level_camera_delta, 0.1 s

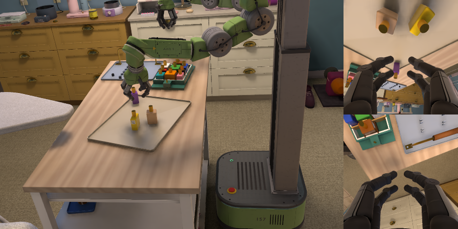R -75 562 1989, 0 100 0, -88 1 47, 14, tips 18 -15 146, 18 15 147, -18 15 146, -18 -15 146. L -208 648 1341, -15 90 41, -93 1 -37, 31, tips 18 24 147, 18 -23 146, -18 -24 146, -18 23 146. Base. Camera 768, -5 49 87, 100 9 0

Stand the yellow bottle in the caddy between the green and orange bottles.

R500500500500500500501t500500500i500500500m500500500r500500500 L489504454500498501501t500499500i500500500m500501500r500500500 B500500500
